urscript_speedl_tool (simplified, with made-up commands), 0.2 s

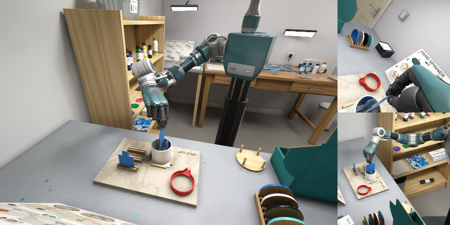R -17 321 461, 7 96 -27, 44 -28 -85, 0, tips 15 42 124, 23 51 125, 7 49 124, -10 43 56, -22 42 51. Base. Camera 1363, 2 50 86, 100 -3 0

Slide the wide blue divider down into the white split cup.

speedl(in_tool([0.002, -0.006, 0.020, 0.02, 0.04, 0.01]), a=5)
rq_move(254)
set_thumb([0.000, 0.000, 0.000])
set_index([0.000, 0.000, 0.000])
set_middle([0.000, 0.000, 0.000])
set_ring([0.000, 0.000, 0.000])
set_little([0.000, 0.000, 0.000])
set_base([0.000, 0.000, 0.00])
